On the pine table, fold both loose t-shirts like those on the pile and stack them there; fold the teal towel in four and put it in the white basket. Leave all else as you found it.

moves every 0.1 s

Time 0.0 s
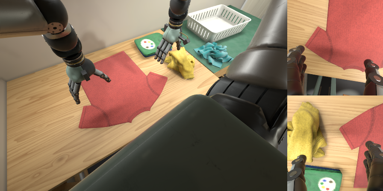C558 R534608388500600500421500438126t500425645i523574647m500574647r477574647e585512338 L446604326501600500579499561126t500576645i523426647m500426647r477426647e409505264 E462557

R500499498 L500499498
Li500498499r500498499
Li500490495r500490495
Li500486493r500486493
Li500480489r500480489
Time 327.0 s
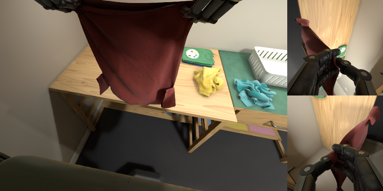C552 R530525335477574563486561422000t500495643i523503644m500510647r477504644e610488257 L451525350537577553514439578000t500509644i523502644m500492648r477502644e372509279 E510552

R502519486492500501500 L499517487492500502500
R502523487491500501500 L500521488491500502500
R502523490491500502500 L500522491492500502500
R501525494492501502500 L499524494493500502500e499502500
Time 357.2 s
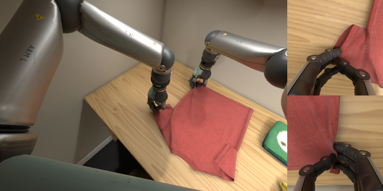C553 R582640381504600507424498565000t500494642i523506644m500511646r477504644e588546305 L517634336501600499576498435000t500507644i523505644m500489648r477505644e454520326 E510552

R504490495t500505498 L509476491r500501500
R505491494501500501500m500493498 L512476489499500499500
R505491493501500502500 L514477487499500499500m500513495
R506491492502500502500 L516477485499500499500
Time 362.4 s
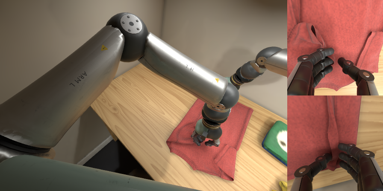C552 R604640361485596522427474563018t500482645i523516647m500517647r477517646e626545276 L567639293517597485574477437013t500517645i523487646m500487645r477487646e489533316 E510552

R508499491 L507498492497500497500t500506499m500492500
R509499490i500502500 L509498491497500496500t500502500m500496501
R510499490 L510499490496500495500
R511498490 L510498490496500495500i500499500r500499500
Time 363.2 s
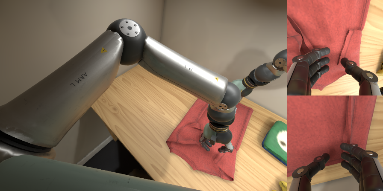C552 R613637354485596522427474563024t500479645i523520647m500520647r477520646e632544267 L575636286527594477571465439024t500522645i523480646m500480646r477480646e488536317 E510552

R502467497t500496500i500504500m500504500r500504500 L497469501502500502500t500504500i500496500m500496500r500496500
R500464498t500495500i500505500m500504500r500505500 L492465505503500504500t500505500i500495500m500496500r500495500
R499476499i500504500m500504500 L493477503m500496500
R498491500 L497491501
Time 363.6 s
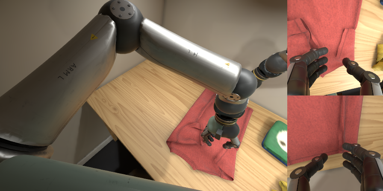C552 R614624353485596522427474563033t500474645i523525647m500524647r477524646e633539265 L573624287524595480572469438033t500526645i523475647m500476646r477475647e487527316 E510552

L499499500
hold
L498499500
R496497497500495499500 L493498505500495501500
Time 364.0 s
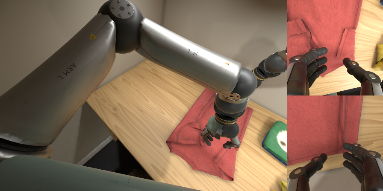C552 R613624353485597521426475562034t500473645i523525647m500525647r477525646e632539266 L573623288523595480573469439034t500527645i523475647m500475646r477475647e486527316 E510552

R494496497501490499500e498493502 L488497511500490502500
R492495497501488498500e497495504 L485496513500489502500
R492495497500488498500e498497503 L485496513499488501500
R492497496500488498500e497496504 L485496514499488501500
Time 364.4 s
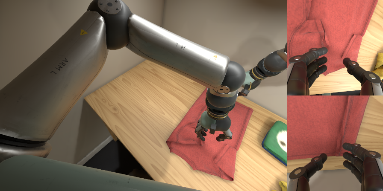C552 R611623352484597519415476548034t500473645i523525647m500525647r477525646e632537266 L567622294525595483583470453034t500527645i523475647m500475646r477475647e481527319 E510552

R492496497500488498500t500499500i500501500m500501500r500501500e497496504 L485497514499488502500t500501500i500499500m500499500r500499500
R492495497500487498500 L485496514499487502500
R492495496500487498500 L484496515499487502500
R491496496501487498500 L483496516500487503500
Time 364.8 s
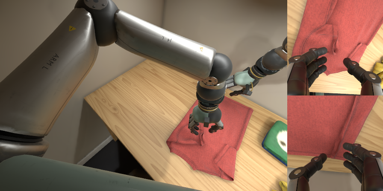C552 R607621351483597516407479530036t500472645i523526647m500526647r477526646e631535267 L561621301524596486592473471036t500527645i523474647m500474647r477474647e474527322 E510552

R491496496501486498500t500499500i500501500m500501500r500501500 L482496516499486503500t500501500m500499500r500499500
R491495496500485498500 L483496516499485502500
R491495496500485498500 L482496517499485502500i500499500
R490495496500484498500 L481495518499485502500
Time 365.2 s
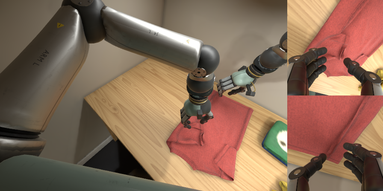C552 R604620350483598514402481511037t500472645i523526647m500527647r477526646e630534268 L554620308524597490596475490037t500528645i523474647m500473647r477473647e467526325 E510552

R490495496500484497500t500499500i500501500r500501500 L481495518499484503500t500501500
R490495496501484497500 L481495518499483503500
R490495495501483498500m500501500 L480495519499483503500i500499500m500499500r500499500
R489495495500483498500e493491507 L480495519499484503500
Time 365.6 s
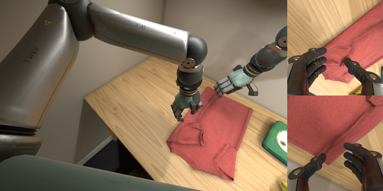C552 R600618348483598510403485483038t500471645i523527647m500527647r477527646e628532270 L545617318521598494596480518038t500529645i523473647m500473647r477473647e460526327 E510552

R489494496500483497500t500499500i500501500r500501500 L480495520499483503500t500501500
R489494496500483497500 L479495521499482502500
R489495495500483497500m500501500 L479495520500483502500i500499500m500499500r500499500
R489495496501482497500 L479495520499482503500
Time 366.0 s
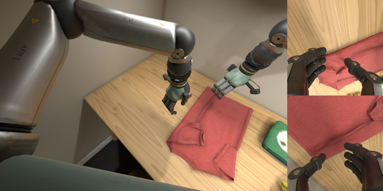C552 R595616346486599506410490458040t500471645i523528647m500528647r477528646e626528272 L537616327519598498589484543039t500529645i523472647m500472647r477472647e453525328 E510552

R489494496501482498500t500499500i500501500r500501500 L479495520499482503500t500501500m500499500r500499500
R489495495500482498500 L480495520499483503500
R489495495500483497500m500501500 L480495520499483503500i500499500m500499500r500499500
R489494496500483497500 L480495520499483503500
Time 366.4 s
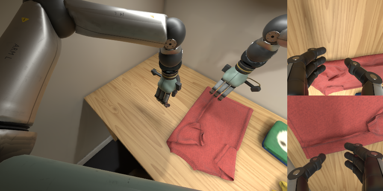C552 R592615345488599503422493437041t500470645i523529647m500528647r477529647e624525274 L529614335515599500577489563041t500530645i523472647m500472647r477472647e447525328 E510552

R489494496500483498500t500499500r500501500 L480495520499484503500t500501500
R489495495501484498500 L481495519499484503500e494492498
R490496495501484498500i500501500m500501500 L481495518500484503500i500499500m500499500r500499500e495486496
R490495496500484498500 L482495517500484502500e496490497
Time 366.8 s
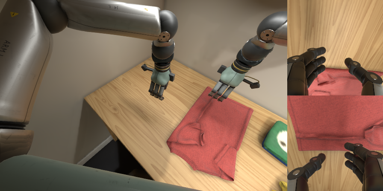C552 R587613343491600501443496418042t500469645i523529647m500529647r477529647e622522275 L520612345510599502557493582042t500530645i523471647m500471647r477471647e444522328 E510552

R490495496500485497500 L482496517499485502500e496496499
R490495496500486497500 L482496518499485502500e498495498
R491496496500486498500t500499500i500501500r500501500 L482496517499486502500t500501500e499492497
R492496496501486498500 L484495516499486502500e500494498
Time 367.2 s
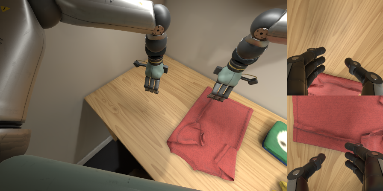C552 R584611342495600500462498407043t500469645i523530647m500530647r477530647e619520277 L513611353506600501537496593043t500531645i523470647m500470647r477470647e442518326 E510552

R492495496501487498500 L485495515499487502500e501498499
R491495496500487498500e492492504 L485496514500487502500e502496498
R491496496500487498500t500499500m500501500r500501500 L485496514500487502500t500501500i500499500m500499500r500499500e503493497
R492496497500488498500 L485496514500488502500e504496499
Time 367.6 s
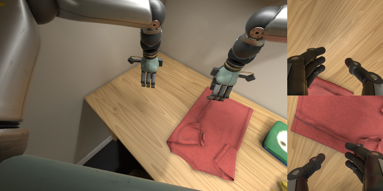C552 R581610341497600500479499402044t500469645i523530647m500530647r477530647e616516278 L508609359503600501520498598043t500531645i523470647m500470647r477470647e441516325 E510552

R493497497500488498500 L485497513499488502500e503500500
R493496497500488499500 L486497513499488502500e503502501
R493496496501489499500 L487497512499490502500
R495497497501494499500 L492498507500494501500
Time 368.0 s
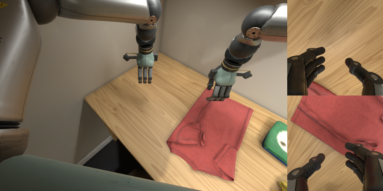C552 R578609339500600500498500400045t500468645i523530647m500530647r477531647e615514279 L501608366500600500502500600045t500532645i523470647m500470647r477470647e442516325 E510552

hold
R499499499
R499499499500500500500
hold
L499499499
B500500498
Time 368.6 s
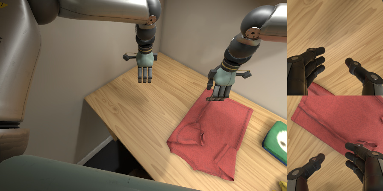C552 R577609339500600500499500400045t500468645i523530647m500530647r477531647e615514279 L501608366500600500501500600045t500532645i523470647m500470647r477470647e442516325 E510552

B500500492
B500500482
B500501473
B500501464
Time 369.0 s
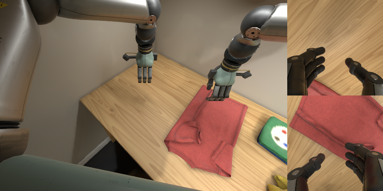C552 R577609339500600500499500400045t500468645i523530647m500530647r477531647e615514279 L501608366500600500501500600045t500532645i523470647m500470647r477470647e442516325 E510552

B500501455
B500501448
B500501441
B500501435
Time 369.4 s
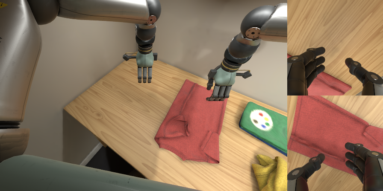C552 R577609339500600500499500400045t500468645i523530647m500530647r477531647e615514279 L501608366500600500501500600045t500532645i523470647m500470647r477470647e442516325 E510552

B500501430
B500501425
B500501423
B500501421
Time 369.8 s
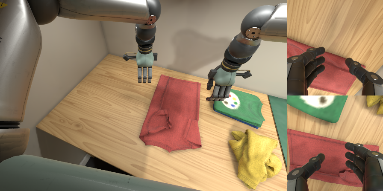C552 R577609339500600500499500400045t500468645i523530647m500530647r477531647e615514279 L501608366500600500501500600045t500532645i523470647m500470647r477470647e442516325 E510552

B500501420
B500502421
R499499499 B500502421
B500501424
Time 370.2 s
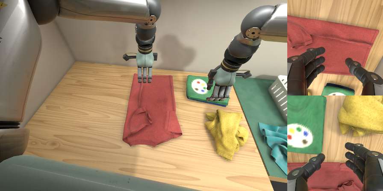C552 R577609339500600500499500400045t500468645i523530647m500530647r477531647e614514279 L501608366500600500501500600045t500532645i523470647m500470647r477470647e442516325 E510552

B500501427
B500501433
B500501438
B500501444
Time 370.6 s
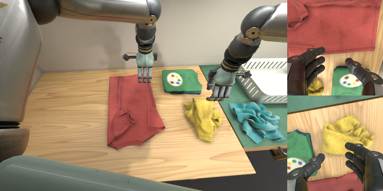C552 R577609339500600500499500400045t500468645i523530647m500530647r477531647e616514276 L501608366500600500501500600045t500532645i523470647m500470647r477470647e444516327 E510552

B499501452
B499501459
B500501469
B501500477
